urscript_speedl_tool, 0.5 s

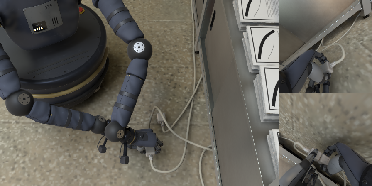R 55 1199 598, 99 -10 -4, 10 99 -7, 24, tips 16 28 124, 24 67 125, 6 67 125, -10 40 62, -21 39 55. L 63 1189 550, 16 99 5, -98 17 -14, 32, tips 14 -22 124, 23 -68 125, 5 -69 126, -10 -42 56, -22 -41 51. Camera 1273, 1 82 57, 100 -2 0

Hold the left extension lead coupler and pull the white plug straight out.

speedl(in_tool([-0.036, 0.000, -0.004, 0.00, 0.00, 0.00]), a=5) # right
rq_move(229) # right
set_thumb([-0.003, -0.001, 0.000]) # right
set_index([0.000, 0.000, 0.000]) # right
set_middle([0.001, 0.002, -0.002]) # right
set_ring([0.000, 0.002, -0.009]) # right
set_little([-0.002, 0.003, -0.006]) # right
speedl(in_tool([0.015, 0.000, -0.002, 0.00, 0.00, 0.00]), a=5) # left
rq_move(211) # left
set_thumb([0.003, -0.001, -0.002]) # left
set_index([0.000, 0.002, -0.001]) # left
set_middle([0.000, 0.000, 0.000]) # left
set_ring([0.000, 0.000, 0.000]) # left
set_little([0.000, 0.000, 0.000]) # left
